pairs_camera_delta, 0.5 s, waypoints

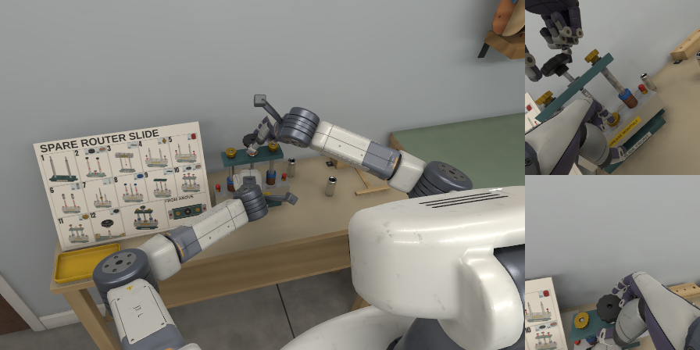R -24 -93 1011, -61 46 65, 24 -67 70, 45, tips 15 6 124, 15 88 125, 6 44 75, -10 40 66, -22 39 59. L -28 54 1095, -5 43 90, 5 90 -42, 29, tips 15 -16 124, 15 -77 125, 6 -44 74, -10 -40 66, -21 -39 60. Base. Camera 890, 4 -72 -70

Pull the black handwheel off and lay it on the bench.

R: position x=+0 y=+0 z=+3 rotation rx=-0.1 ry=+0.0 rz=+0.0 grip=-33 thumb thumb_x=+2 thumb_y=+35 thumb_z=-6 index index_x=+3 index_y=-36 index_z=-7 middle middle_x=+0 middle_y=+0 middle_z=-3 ring ring_x=+0 ring_y=+0 ring_z=-2 little little_x=+1 little_y=+0 little_z=-2 | L: position x=-2 y=+3 z=+5 rotation rx=-1.1 ry=-0.2 rz=-0.1 grip=+1 thumb thumb_x=+0 thumb_y=+0 thumb_z=+0 index index_x=+1 index_y=-2 index_z=+1 middle middle_x=+0 middle_y=+0 middle_z=+0 ring ring_x=+0 ring_y=+0 ring_z=+0 little little_x=+0 little_y=+0 little_z=+0 | base forward=+0 left=+0 turn_left=+0.0
